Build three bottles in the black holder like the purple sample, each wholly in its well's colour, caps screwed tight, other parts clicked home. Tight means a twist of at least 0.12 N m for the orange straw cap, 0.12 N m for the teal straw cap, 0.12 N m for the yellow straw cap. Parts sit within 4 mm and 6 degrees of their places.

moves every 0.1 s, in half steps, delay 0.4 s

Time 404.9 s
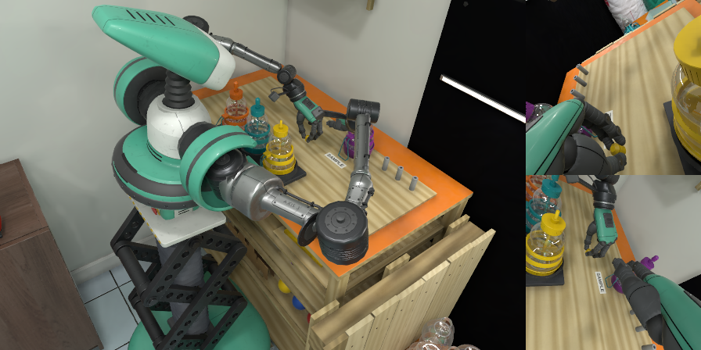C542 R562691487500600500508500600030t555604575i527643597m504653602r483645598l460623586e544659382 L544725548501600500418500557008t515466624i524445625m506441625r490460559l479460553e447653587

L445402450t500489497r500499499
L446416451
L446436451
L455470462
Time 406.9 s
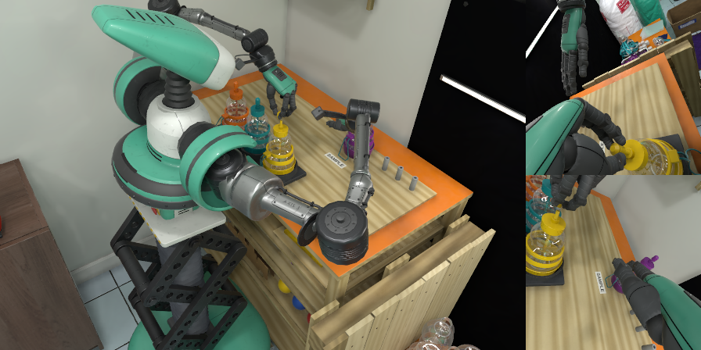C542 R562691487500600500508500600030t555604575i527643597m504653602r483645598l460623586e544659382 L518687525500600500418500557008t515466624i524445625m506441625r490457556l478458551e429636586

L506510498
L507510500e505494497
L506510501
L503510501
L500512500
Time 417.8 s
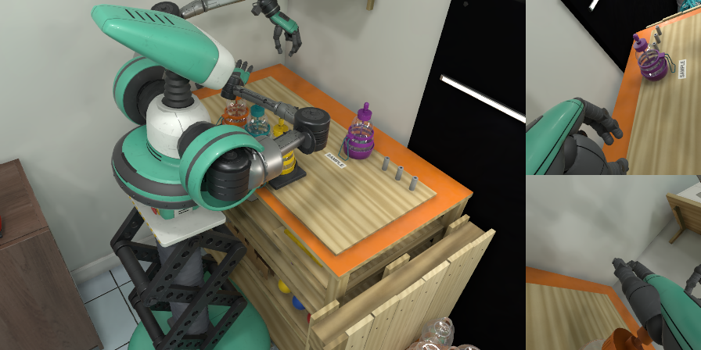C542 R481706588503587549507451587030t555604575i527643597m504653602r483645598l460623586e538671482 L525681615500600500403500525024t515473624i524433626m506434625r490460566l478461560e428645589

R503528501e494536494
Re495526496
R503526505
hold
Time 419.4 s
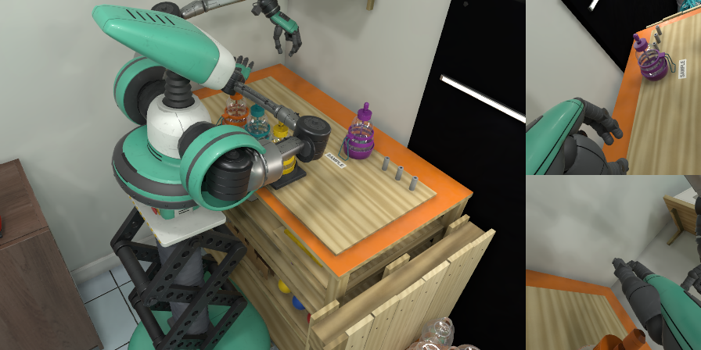C542 R482700587503587548507451587030t555604575i527643597m504653602r483645598l460623586e538677481 L525681616500600500403500525024t515473624i524433626m506434625r490460566l478461560e428645589

R548496444
R534500460
R520500476
R508502490
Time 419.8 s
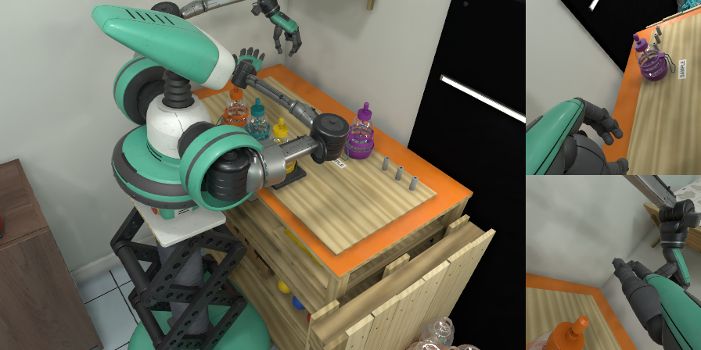C542 R493688575503587549507451587030t555604575i527643597m504653602r483645598l460623586e548669471 L525681615500600500403500525024t515473624i524433626m506434625r490460566l478461560e428645589

hold
R500500500499500498500
R500500500
R503500498
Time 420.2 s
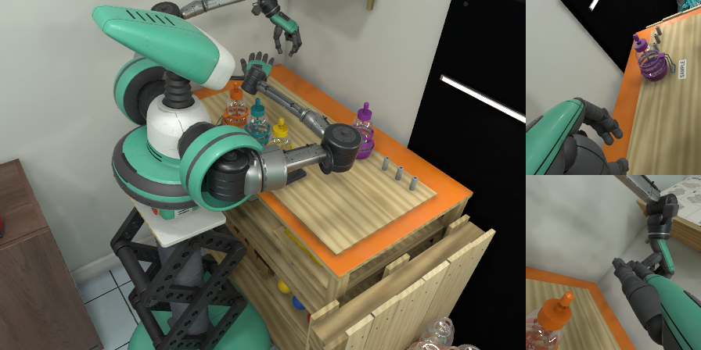C542 R499688568503587549507451587030t555604575i527643597m504653602r483645598l460623586e554669461 L525681615500600500403500525024t515473624i524433626m506434625r490460566l478461560e428645589

R519498486
R539496468
R565496450e530494420
R583496436e532492397
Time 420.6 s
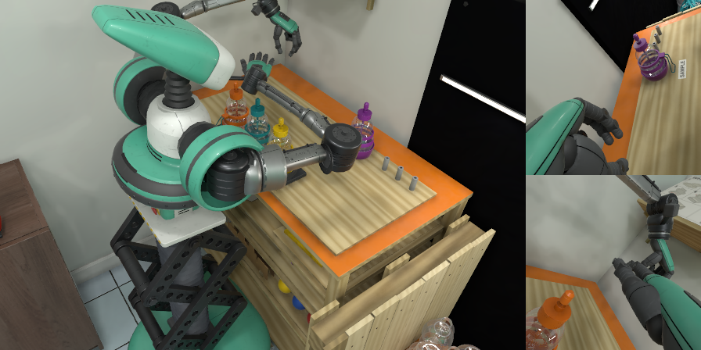C542 R499688568504587548507451587030t555604575i527643597m504653602r483645598l460623586e554669460 L525681615500600500403500525024t515473624i524433626m506434625r490460566l478461560e428645589

R593494430e526490384
R594494427e517492381
R592492428e507488380
R590494429e499488382
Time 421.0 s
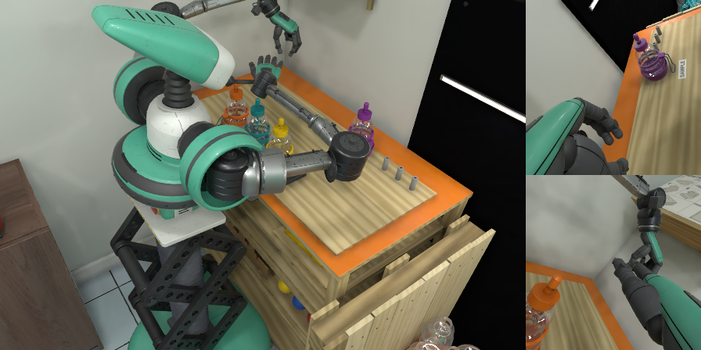C542 R509688560504587549507451587030t555604575i527643597m504653602r483645598l460623586e557669452 L525681616501600500403500525024t515473624i524433626m506434625r490460566l478461560e428645589

R588494426e488486387
R583494422e479486388
R570494411e468486385
R555496399
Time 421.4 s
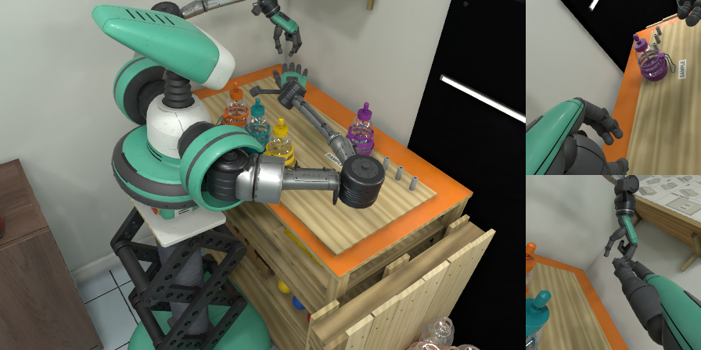C542 R525687547504587549507451587030t555604575i527643597m504653602r483645598l460623586e561667428 L525681615500600500403500525024t515473624i524433626m506434625r490460566l478461560e428645589

R549496394
R546494393
R546494393
R546496396
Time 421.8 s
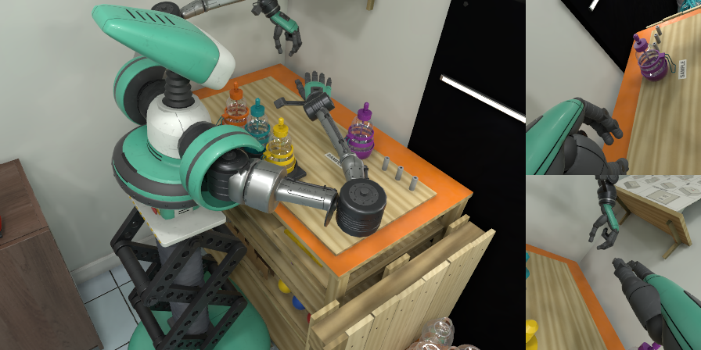C542 R542686531504587549507451587030t555604575i527643597m504653602r483645598l460623586e557665404 L525681615501600500403500525024t515473624i524433626m506434625r490460566l478461560e428645589

R542496405
R536496418
R527498438
R518500461
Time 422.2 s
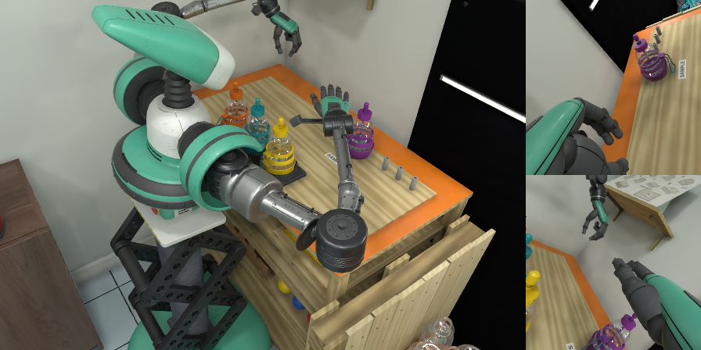C542 R552684507504587549507451587030t555604575i527643597m504653602r483645598l460623586e544664382 L525681615500600500403500525024t515473624i524433626m506434625r490460566l478461560e428645589

R509500480
hold
hold
hold
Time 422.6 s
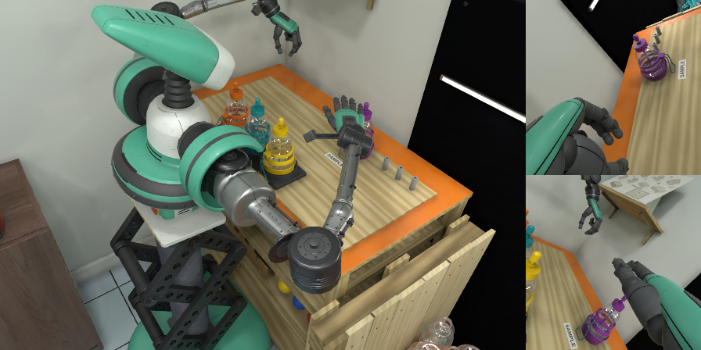C542 R559684493504587549507451587030t555604575i527643597m504653602r483645598l460623586e531663369 L525681615500600500403500525024t515473624i524433626m506434625r490460566l478461560e428645589

hold
hold
hold
hold
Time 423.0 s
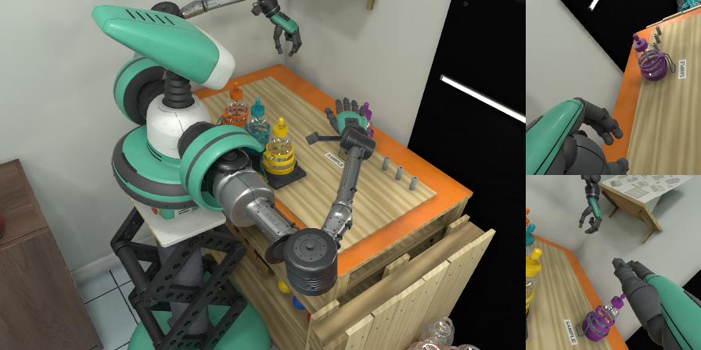C542 R560684490503587548507451587030t555604575i527643597m504653602r483645598l460623586e529663368 L525681615500600500403500525024t515473624i524433626m506434625r490460566l478461560e428645589

hold
hold
hold
hold
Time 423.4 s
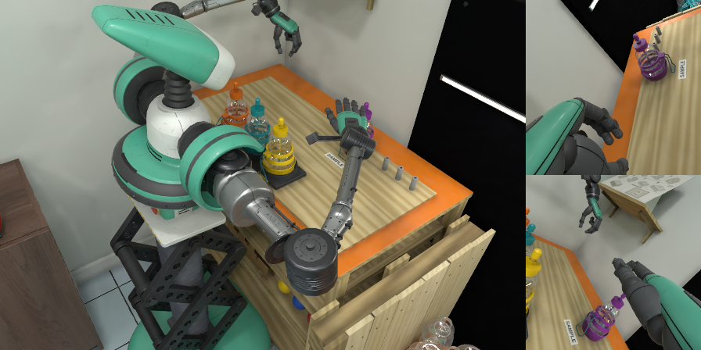C542 R560684490503587548507452587030t555604575i527643597m504653602r483645598l460623586e529663368 L525681615500600500403500525024t515473624i524433626m506434625r490460566l478461560e428645589

hold
hold
hold
hold
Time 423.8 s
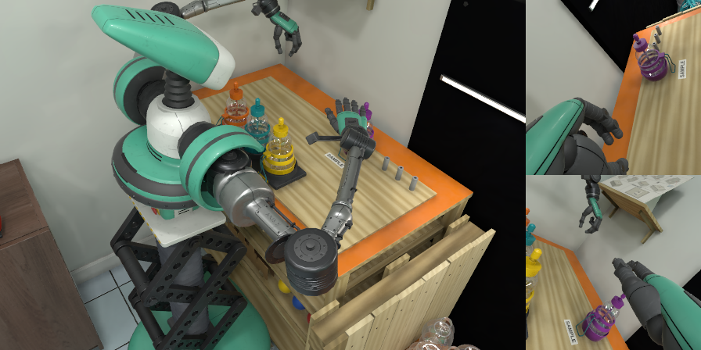C542 R560684490503587548507452587030t555604575i527643597m504653602r483645598l460623586e529663368 L525681615500600500403500525024t515473624i524433626m506434625r490460566l478461560e428645589

done
